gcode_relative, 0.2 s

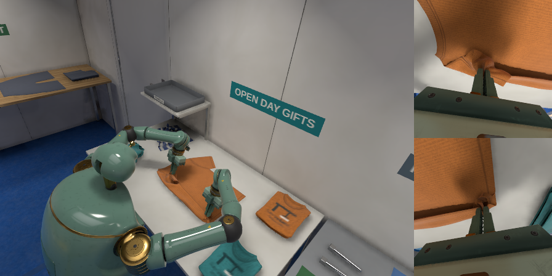R 523 -151 40, -36 -1 -93, 4 -100 -1, 4. L 538 176 64, -30 -1 -95, -1 -100 2, 4. Base. Camera -9 -687 997, 56 61 -56, 76 -65 5

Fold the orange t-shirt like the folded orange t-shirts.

T1 G91 G1 X7.9 Y0.2 Z-5.4 A-0.2 B2.3 C0.0 S5.6
T2 G91 G1 X11.7 Y0.8 Z-11.9 A-0.1 B1.3 C-0.9 S2.4
